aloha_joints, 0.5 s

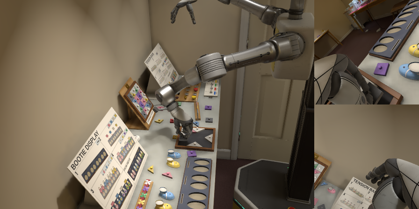R joints 103 43 -55 88 -109 98 -117, 625 -10 518, 5 0 -100, 100 0 5, 104, tips 9 -10 133, 25 112 135, 7 113 135, -11 113 131. L joints 73 62 -101 93 106 -92 -159, 514 431 50, -6 1 -100, 94 -33 -6, 0, tips 18 -39 123, 19 -62 123, 7 -47 75, -11 -44 67. Torso joints 766. Camera 195 1583 880, 32 -82 -47, -94 -33 -6
[1.276, 1.082, -1.758, 1.622, 1.850, -1.610, -2.766, 0.00, 0.018, -0.039, 0.123, 0.019, -0.062, 0.123, 0.007, -0.047, 0.075, -0.011, -0.044, 0.067, 1.798, 0.746, -0.963, 1.538, -1.909, 1.715, -2.037, 1.00, 0.009, -0.010, 0.133, 0.025, 0.112, 0.135, 0.007, 0.113, 0.135, -0.011, 0.113, 0.131, 0.766]

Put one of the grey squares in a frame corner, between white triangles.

[1.256, 1.061, -1.756, 1.569, 1.837, -1.601, -2.787, 0.00, 0.018, -0.041, 0.121, 0.019, -0.060, 0.122, 0.007, -0.047, 0.074, -0.011, -0.044, 0.066, 1.798, 0.746, -0.963, 1.537, -1.908, 1.715, -2.038, 1.00, 0.009, -0.010, 0.133, 0.025, 0.112, 0.135, 0.007, 0.113, 0.135, -0.011, 0.113, 0.131, 0.766]
